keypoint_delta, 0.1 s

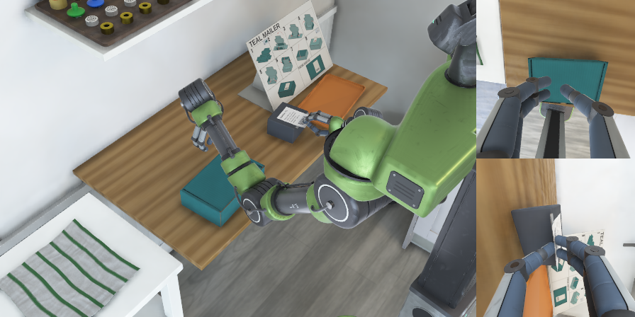R 256 1261 1437, -84 17 51, -15 -98 9, 0, tips 0 -7 145, 12 7 147, -12 7 146. L -97 1117 1173, -12 99 -1, 62 8 78, 14, tips 0 16 145, 12 -15 146, -12 -15 147. Base. Camera 2221, 0 71 70, 100 0 0

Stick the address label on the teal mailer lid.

R498484501501500500501500500t500507496i500493497m500493497 L500500500503500504498499497t500500500i500500500m500500500 B500500500
